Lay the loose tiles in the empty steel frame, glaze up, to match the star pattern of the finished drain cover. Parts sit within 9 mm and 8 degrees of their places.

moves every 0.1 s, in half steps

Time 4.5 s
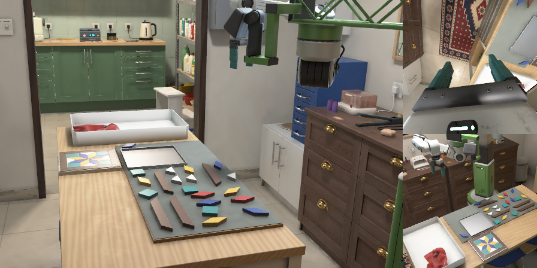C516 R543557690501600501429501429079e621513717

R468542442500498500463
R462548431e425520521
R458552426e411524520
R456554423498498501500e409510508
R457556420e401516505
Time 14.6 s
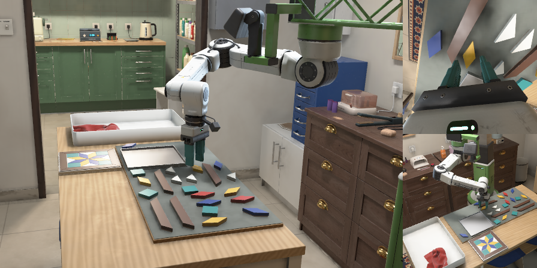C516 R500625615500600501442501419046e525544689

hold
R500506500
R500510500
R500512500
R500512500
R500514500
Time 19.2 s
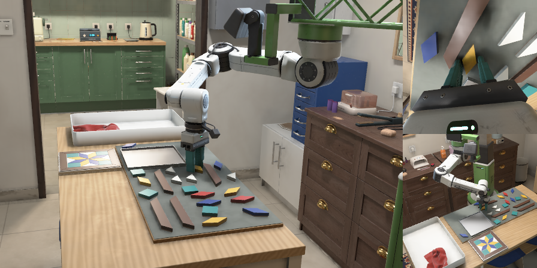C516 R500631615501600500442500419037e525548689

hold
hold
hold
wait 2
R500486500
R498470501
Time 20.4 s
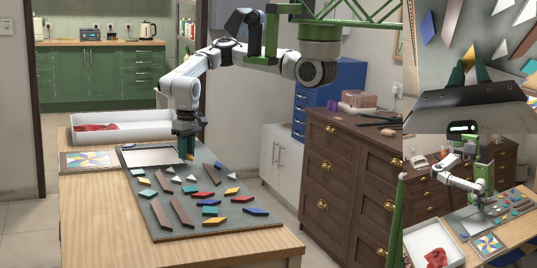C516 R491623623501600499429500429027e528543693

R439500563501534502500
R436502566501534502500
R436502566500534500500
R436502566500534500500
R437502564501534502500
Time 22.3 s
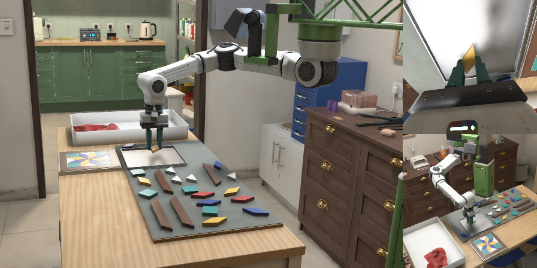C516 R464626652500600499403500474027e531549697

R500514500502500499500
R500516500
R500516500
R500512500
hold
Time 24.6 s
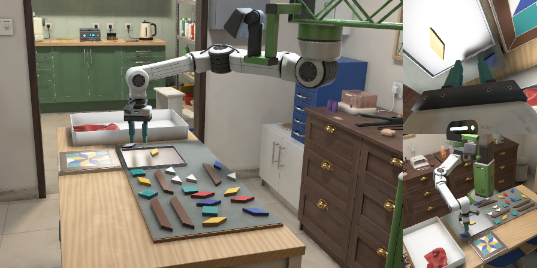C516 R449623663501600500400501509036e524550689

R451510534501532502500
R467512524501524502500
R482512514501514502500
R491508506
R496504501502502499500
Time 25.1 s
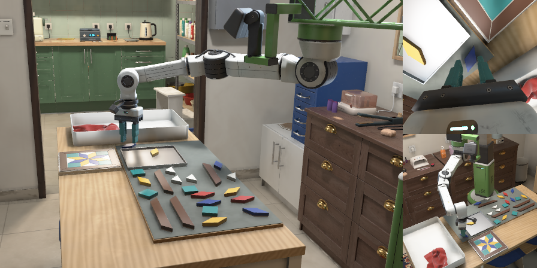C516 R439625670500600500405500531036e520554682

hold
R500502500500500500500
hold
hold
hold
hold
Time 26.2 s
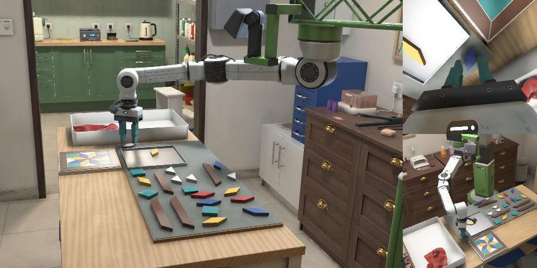C516 R439625670500600500405500531036e520560682

Re501522497
Re504520499
Re503522497
hold
hold
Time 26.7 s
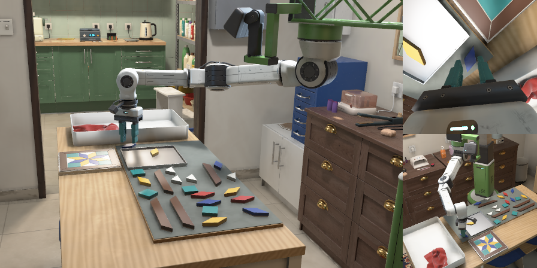C516 R439625670500600500405500532036e521566681

hold
R500514500
R500526500501500502487
R500524500
R500512500
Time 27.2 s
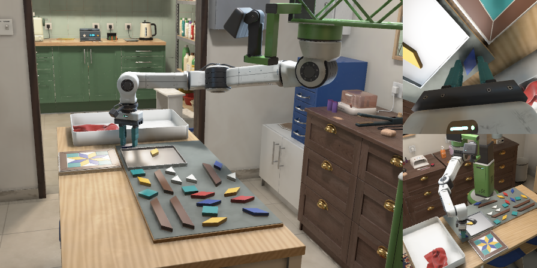C516 R439629670499600500405499532036e521568681

R500506500
hold
hold
hold
hold
R500486500
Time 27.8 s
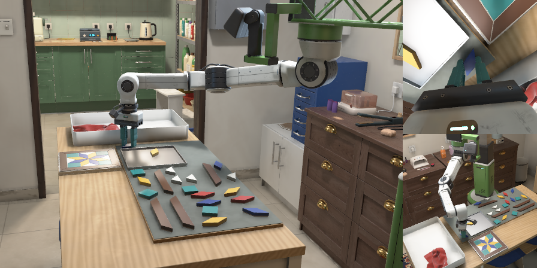C516 R439629670499600500405499531027e521568681

R501470497
R507466484500502500500
R515474468499506498500
R525482445499508498500e511508511
R535488426500512500500
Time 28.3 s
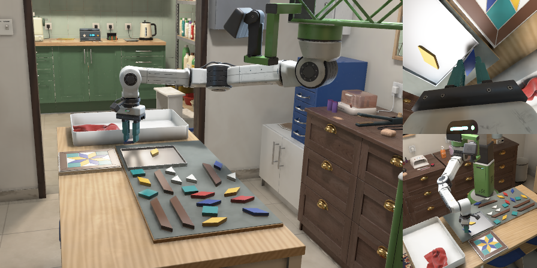C516 R443622661500600500407500536027e522566683

R542494410500514500500
R546498404499516498500
R545506409499514498500
R537510421500512500500
R528514441500510500500
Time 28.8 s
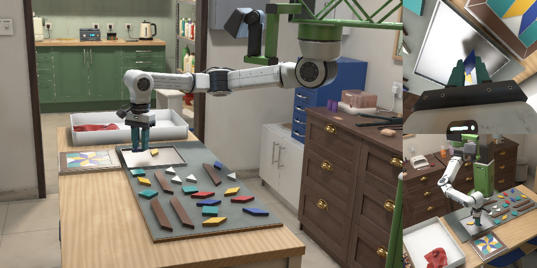C516 R454622638499600501412499548027e523571683

R519516462499506498500
R510512481
R503506490
hold
R500502500500502500500
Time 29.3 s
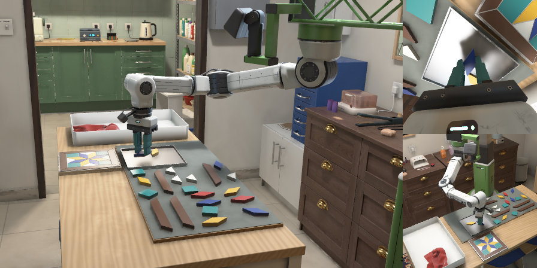C516 R455624634500600500413500549027e523573681

hold
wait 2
R501504502
R503508501
R502512499
R500514500
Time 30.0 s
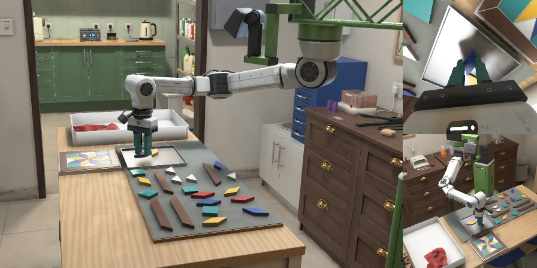C516 R456625635500600500413500550027e523574682

R500516500498500501500
R500516500
R500512500
hold
R502504499
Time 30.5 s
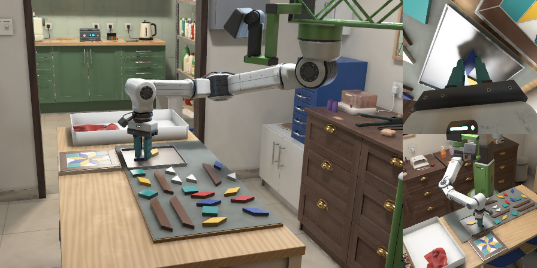C516 R455628635500600500413500550027e524575682

hold
R500502500
hold
R500502500500500500510
R500502500500500500506
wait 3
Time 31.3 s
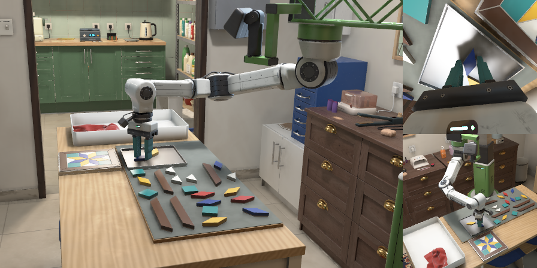C516 R456628635500600500413500550036e524575682

hold
R500500500
R500490500
R501480497500500500514
R504480483
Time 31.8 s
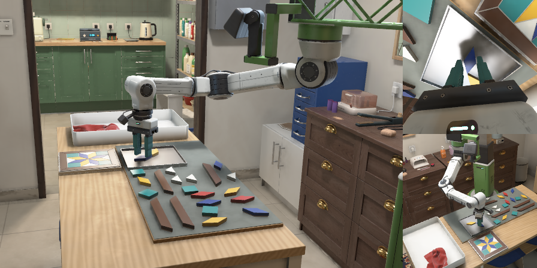C516 R456626635500600500414500550033e523574682

R506486465
R509490441501502502500
R512494422501504502500e477502459
R515498403500504500500
R516500395499504498500
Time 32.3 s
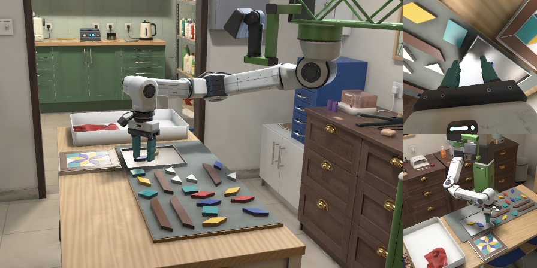C516 R458623617499600500415499552047e518574673

R516500390500504500500
R517502392500504500500
R519502391500504500500
R518502389500504500500
R516502390500504500500
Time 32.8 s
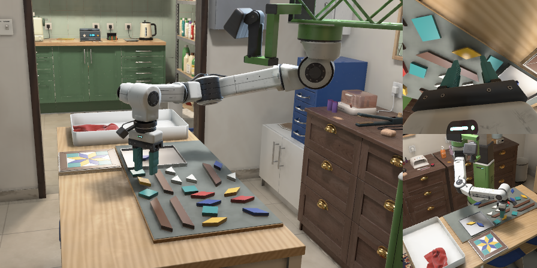C516 R463623585500600500417500556047e511573654

R515502393e487496415
R515504403498504501500
R514508417
R510510440501502502500
R505512459
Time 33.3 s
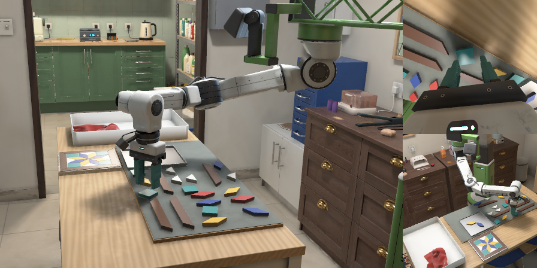C516 R466624563500600501418499558047e509572634

R503510480
R501506491
R501502497
hold
hold
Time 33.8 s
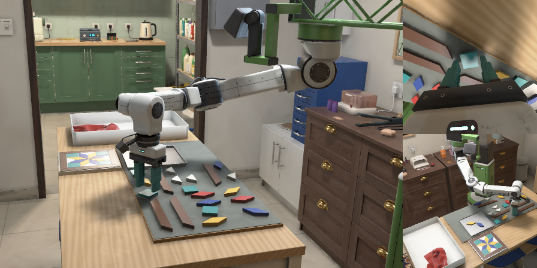C516 R466625561499600500418499558047e509572631

R502516499
R502528499499500498489
R503526501
R501514502
R500506500
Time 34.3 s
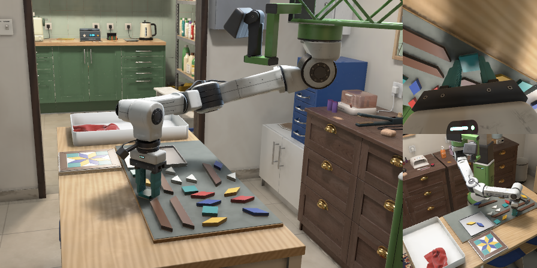C516 R466630561500600500418500558040e510574631

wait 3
R500502500500500500496
hold
hold
R500486500
R499470503
R497468514500496500500
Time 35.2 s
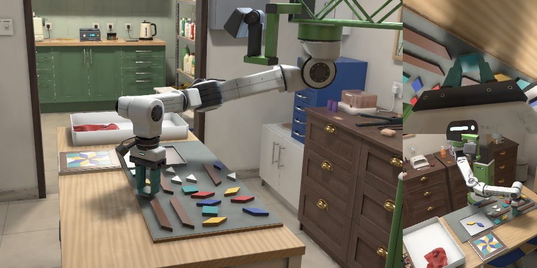C516 R466627561500600500418500558040e509573631

R495476530500488500500
R490482551500480500500
R486488568500474500500
R484494584500468500500
R482498591500464500500
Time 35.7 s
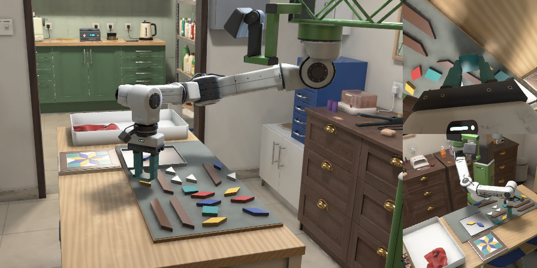C516 R463621576500600500408500540040e509571644

R482500595500462500500e512502573
R482502595500462500500
R482502595500464500500
R480502596502464499500
R481500594501462497500
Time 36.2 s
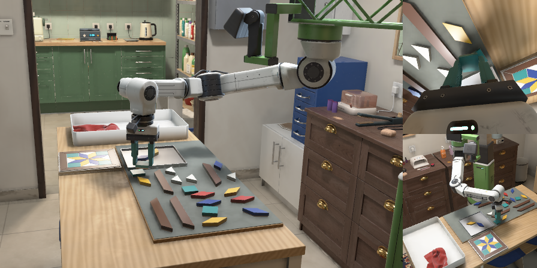C516 R459621602500600500400500506040e514571663

R481502594499462498500
R483506587500468500500
R486510572501472502500
R490514551500478500500
R493516535500486500500
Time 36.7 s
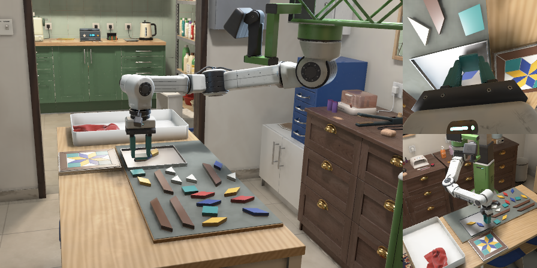C516 R455623621500600500402500479040e518570675

R497512519
R499506507500498500500
hold
R500502500
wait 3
R502504499
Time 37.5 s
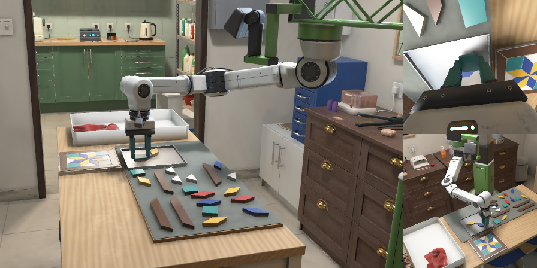C516 R454625625500600499403500475040e519570676

R502508499
R502512499501498502500
R500514500
R500514500
R500514500
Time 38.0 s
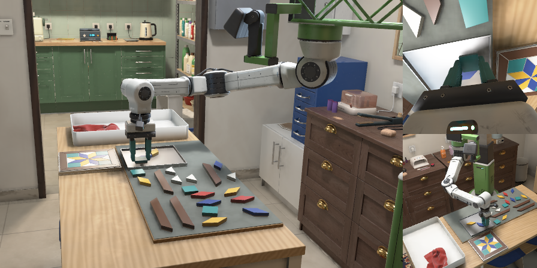C516 R454627625500600500404500474040e519572676

R502510499
R500506500
R500504500
hold
hold
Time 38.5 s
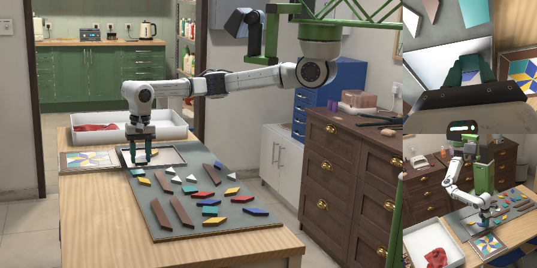C516 R454629625500600500404500474040e520572676

R500502500500500500510
R500502500500500500506
hold
hold
R500500500
R500490500e497496499
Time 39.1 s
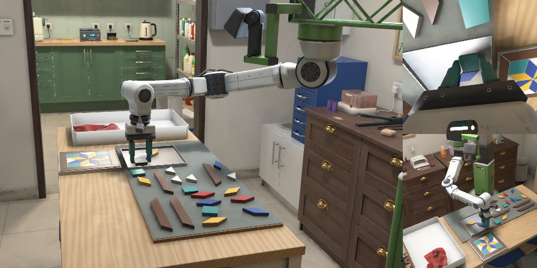C516 R454628625500600500404500474046e520572676

R501480497500500500490e497494499
R503480486
R506484472
R509490451
R513494435
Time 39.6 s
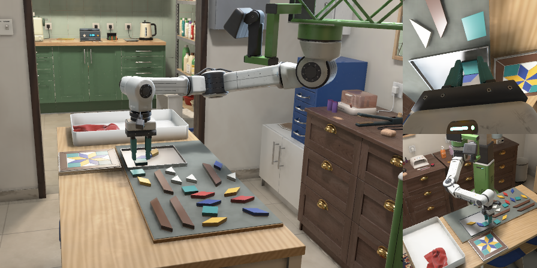C516 R456624617500600500404500474036e518571673

R514496421500498500500
R515498414
R516502410500498500500
R516502412500498500500
R515504419500498500500
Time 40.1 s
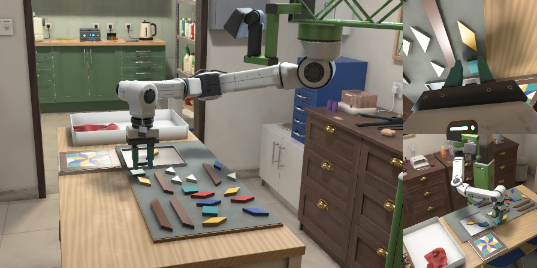C516 R459623594500600500404500472036e512570659

R513508430500498500500
R510512449
R506512467
R502508484
R501506493
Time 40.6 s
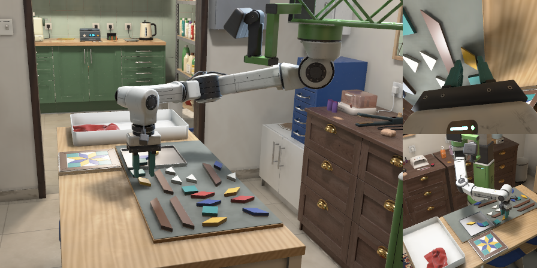C516 R461625584500600500404500471036e510570650

hold
hold
hold
R500516500
R500528500500498500488
R500524500
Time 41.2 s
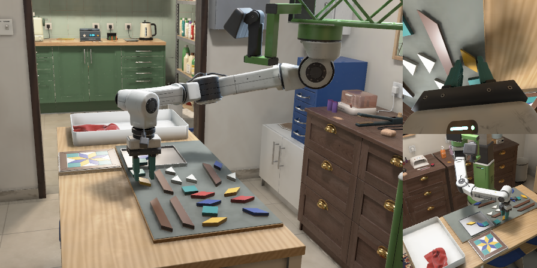C516 R461628584500600500404500471036e510572650

R500512500500500500500
hold
hold
hold
hold
hold
